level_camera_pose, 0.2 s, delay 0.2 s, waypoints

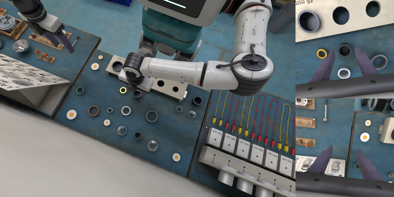R -351 558 397, 0 100 0, 91 0 -41, 67. L -27 660 224, 0 100 0, 91 0 -41, 57. Base. Camera 720, 3 96 28, 100 -4 0
R412639349500600500591500459067 L493665306500600500591500459057 B500500500

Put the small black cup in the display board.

R412639350 L493667306500600500591500459056
